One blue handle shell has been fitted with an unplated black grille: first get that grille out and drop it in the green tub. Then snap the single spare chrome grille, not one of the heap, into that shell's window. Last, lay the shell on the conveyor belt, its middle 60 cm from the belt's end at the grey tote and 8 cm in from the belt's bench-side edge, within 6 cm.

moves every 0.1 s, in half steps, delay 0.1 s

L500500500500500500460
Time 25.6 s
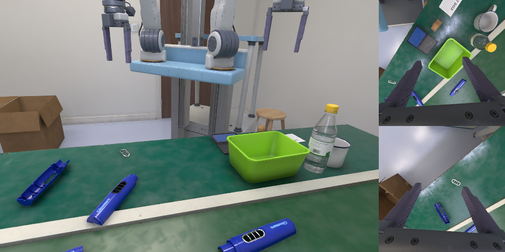C523 R439523442500600500587500450080e450428508 L570508424500600500587500450080e535424486

L493504496500500500460
L481512489500498500466
L458528473500496500500
L432546458500494500500
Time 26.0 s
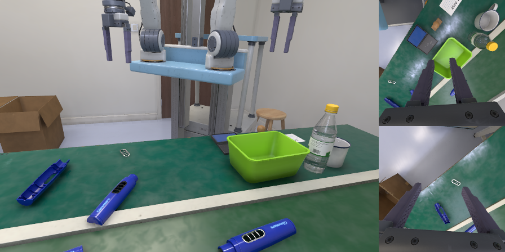C523 R439523442500600500587500450080e450428508 L568509423500600500587500451029e535424485

L410560444500494500500
L395568437500492500500
L391572433499492502500
L387574433499492502500
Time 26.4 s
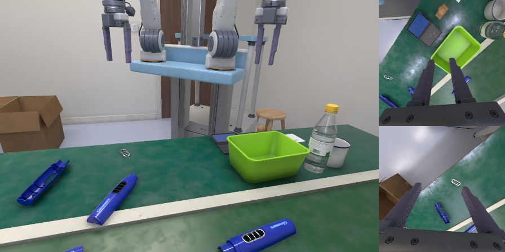C523 R439523442500600500587500450080e450428508 L551520413501600501589500455029e536425477

L388574431499492502500
L386574430499492502500
L388574431497492501500
L388574431497490501500
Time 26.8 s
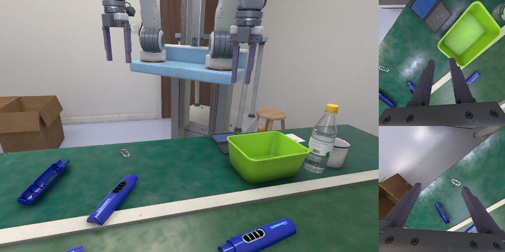C523 R439523442500600500587500450080e450428508 L535531402500600501591500458029e535427466

L388574431499490502500
L386574430499490502500
L386574430499492502500
L386574430497492501500
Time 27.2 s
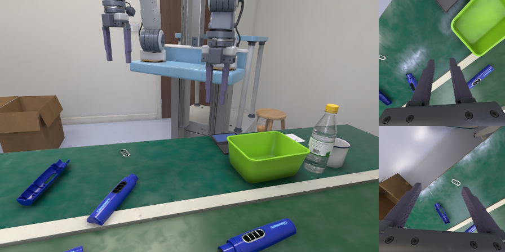C523 R439523442500600500587500450080e450428508 L516544391500600501593500463029e528433449

L388574431499492502500
L388576431499492502500
L388576431499492502500
L386574430499492502500
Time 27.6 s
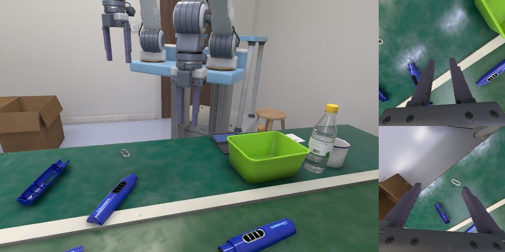C523 R439523442500600500587500450080e450428508 L495558378500600501595500468029e514448432

L387574428499490502500
L387574428497490501500
L389574432497490501500
L394570435497492501500
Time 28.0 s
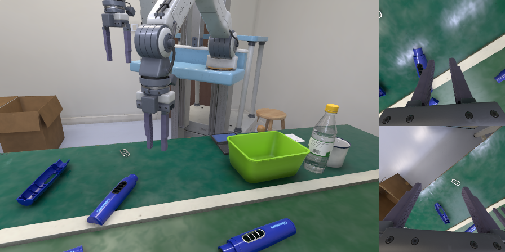C523 R439523442500600500587500450080e450428508 L477570367501600500596500473029e503466422

L410560444499494502500
L433546457499496502500
L458528473
hold
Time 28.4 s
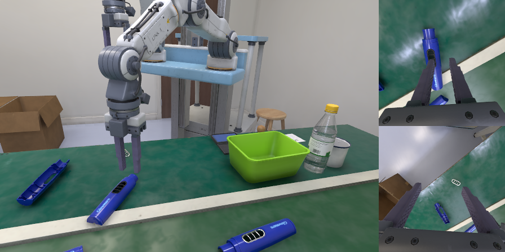C523 R439523442500600500587500450080e450428508 L464579359500600500597500476029e496485417

hold
L499500497
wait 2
L501508498
L499520497
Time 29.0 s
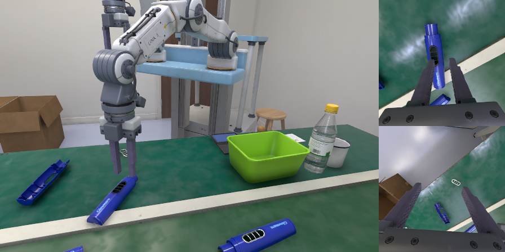C523 R439523442500600500587500450080e450428508 L463579358500600500597500476029e495486417

L499538497
L498550496500498500500
L498550496
L498544499
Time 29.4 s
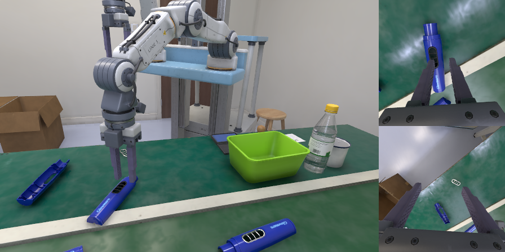C523 R439523442500600500587500450080e450428508 L463585357500600500597500476029e495492416

L498532499
L500524500
L500522500
L500526500
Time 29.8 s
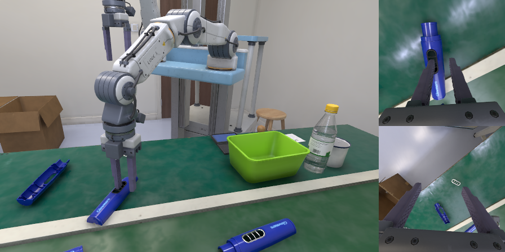C523 R439523442500600500587500450080e450428508 L463590357500600500597500477028e495495415

L500528500
L502530501
hold
hold
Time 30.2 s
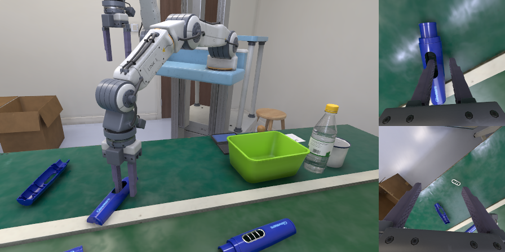C523 R439523442500600500587500450080e450428508 L463594357500600500597500477029e494497415

hold
hold
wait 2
L500494500
L500488500
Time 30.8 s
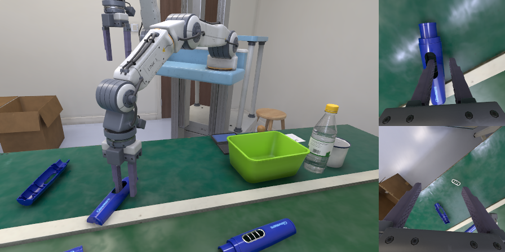C523 R439523442500600500587500450080e450428508 L463594357500600500597500477029e494497415

L498474499
L497466501
L492462502
L485466505500500500534
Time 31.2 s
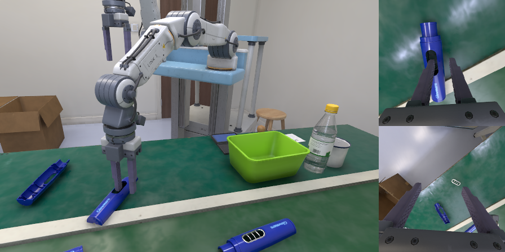C523 R439523442500600500587500450080e450428508 L462589357500600500597500477029e495494416

L479478509
L477492508
L481506505
L489516503
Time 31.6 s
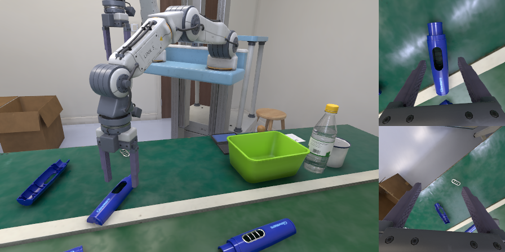C523 R439523442500600500587500450080e450428508 L459586358500600500597500477063e493493417

L497524501
L500530500
L500532500
L500532500
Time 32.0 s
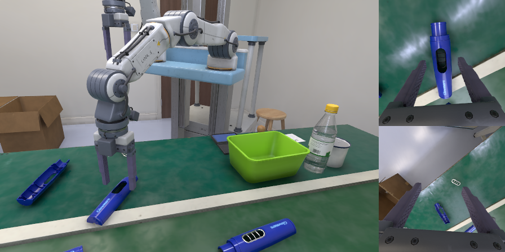C523 R439523442500600500587500450080e450428508 L458590359500600500597500477063e492497416

L500530500
L500526500
L500518500
L500512500
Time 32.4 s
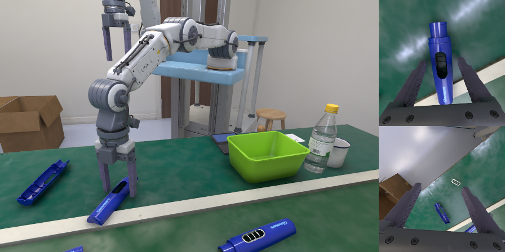C523 R439523442500600500587500450080e450428508 L458595359500600500597500477063e492501416

hold
hold
hold
L500500500500500500460
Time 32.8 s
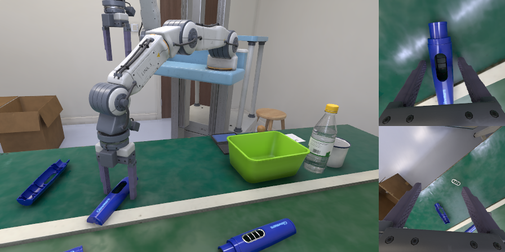C523 R439523442500600500587500450080e450428508 L458596359500600500597500477063e492501416

L500500500500500500460
L500500500500500500460
L500500500500500500490
L500500500500500500490
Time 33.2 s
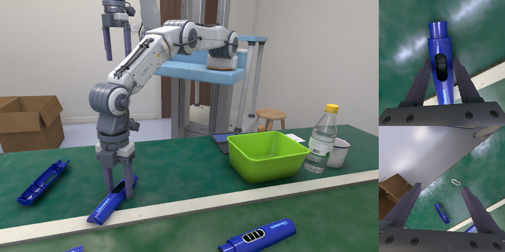C523 R439523442500600500587500450080e450428508 L458596359500600500597500477042e492501416

L500500500500500500490
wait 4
L500488500
L500474500
R500500500 L499450502501502505500
R502504497498500496482 L496434502504506516500
R507516483489496487500 L495428513509512533500
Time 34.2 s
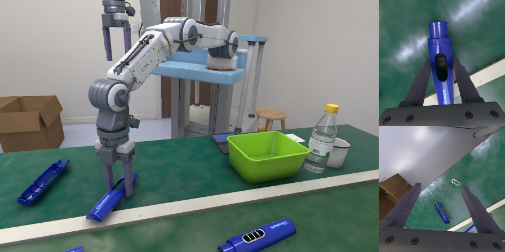C523 R439523442500600500587500450080e450428508 L458593359499600500597501477042e492498416

R513530469480494475500 L496432528512516548500
R523544451470490460500 L498442547514520561500
R529554438460488449500 L503452564516522569500
R531560430454486444500 L507460576516522572500
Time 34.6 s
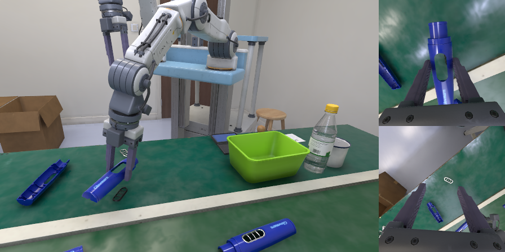C523 R442528436516598489587481455062e446430504 L458581364472596508590529468042e503479416

R528562426451486442500 L509464581515522573500
R527560425451486442500 L509464584515522573500
R528558424450486439500 L511462585517524574500
R527556425450486439500 L511460585516524576500
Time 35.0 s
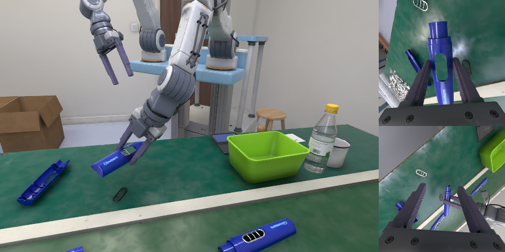C523 R447538425549581468577443472062e435438492 L459575377438576521566565462042e514475414

R527554425448486438500 L514458584516524576500
R525554429447488440500 L516458585514522575500
R524552431447488440500 L518458584515524573500
R524552433450486439500 L519460583516524572500
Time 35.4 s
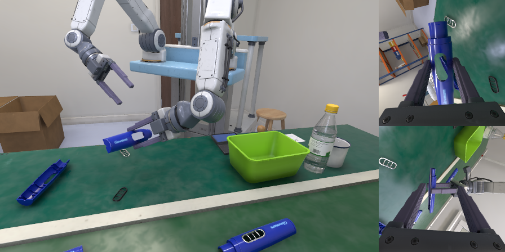C523 R451546414572553456557418494062e425452479 L461569390418546534533586462042e520480410

R523548435452486440500 L522462577515522566500
R529542441458488448500 L520468562512518555500
R536532449467490458500 L515476546509512540500
R546520460478494474500 L508486526505508524500
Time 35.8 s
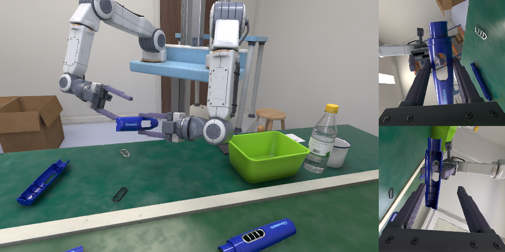C523 R455556402588510453523406524062e417488462 L464562403412507548490594468042e524493406

R548510468
R546502476496500495500
R536500481
R526500487
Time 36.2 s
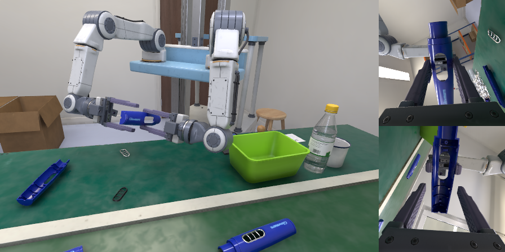C523 R463557396589499455515406531062e421494458 L465561406413500550483594470042e524495406

R514500492
hold
R503500499500500500460
R502500501500500500460
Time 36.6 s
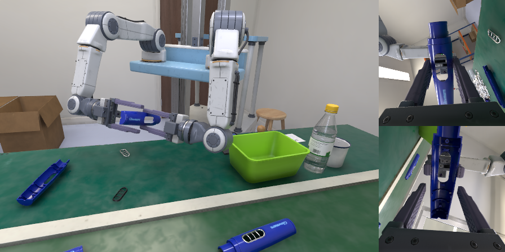C523 R466557395589499455515406531062e423495458 L465561406413500550483594470042e524495406

R502500501500500500460
R500500500500500500490
R500500500500500500490
R500500500500500500490
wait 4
L500498500500500500526
hold
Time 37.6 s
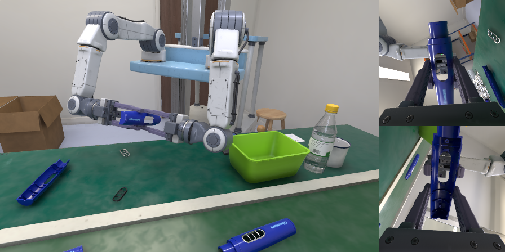C523 R466557395589499455514406531041e423495458 L465561406413500550483594470042e524495406

hold
hold
L504500498
L510500494
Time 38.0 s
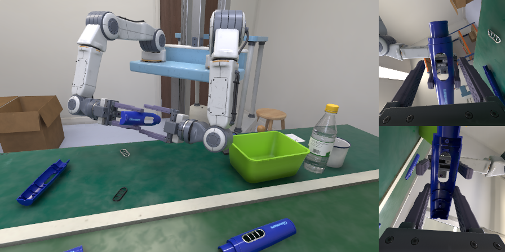C523 R466558395589499455515406531041e423495458 L465561406413500550483594470068e524495406

R498500499 L522502485498500499500
R497502498500498504500 L533504475495502497500
R489510496503496515500 L533510466487506490500
R479518493505490531500 L521518459475514483500
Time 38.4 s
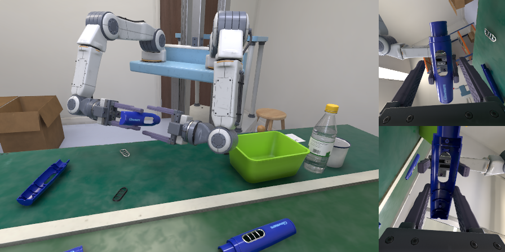C523 R465558395590501456517406531041e423494458 L470561402414503551484593468068e527495406

R468528488508486546500 L504528454463520476500
R460538486510480559500 L488534449451526469500
R452542484510478568500 L481540445446530465500
R445544483510478570500 L478540441443530463500
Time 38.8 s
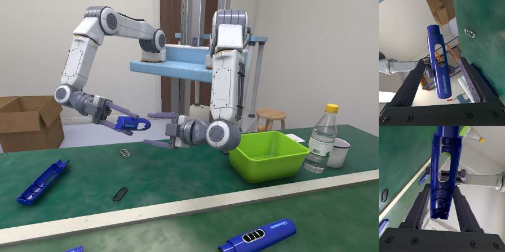C523 R459564393589530466540413529041e422489459 L469566394424529558492585448068e524494406

R442544481511478573500 L478542441441530462500
R442544481511478573500 L478540439441530462500
R439542481511478573500 L479538437441530462500
R436540479509478572500 L480538435441530462500
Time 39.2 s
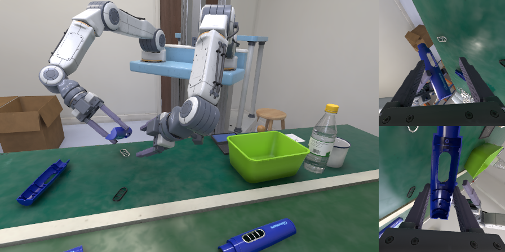C523 R451570390576562478565431532041e424487459 L466572385442559556497567426068e517492408

R435540481509478572500 L480538435440530463500
R435538481511478573500 L479536432440532463500
R435538481511478573500 L479534432441532462500
R437536482511478573500 L480532431441530462500
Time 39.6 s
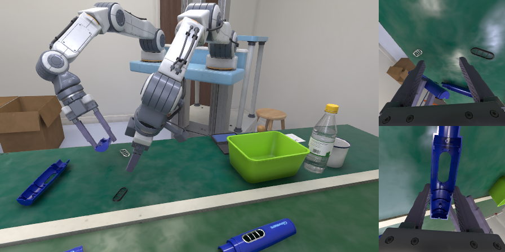C523 R440577387546588490583460538041e429488457 L463579375466585540494540409068e508491410

R443542486509480569500 L480532431443530463500
R458548489508482562500 L481530433445528464500
R471556495507484548500 L483524442452526470500
R485562498507490532500 L485516454463520476500
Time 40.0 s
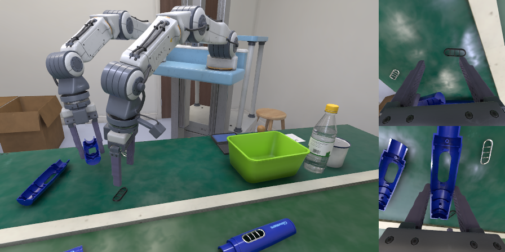C523 R432584384511599498588492547041e437494453 L460584363491599514483512402068e498492414

R493558500503494518500 L491510472476512486500
R499550502 L495504485
R499534502 L499502495495502497500
R502522501
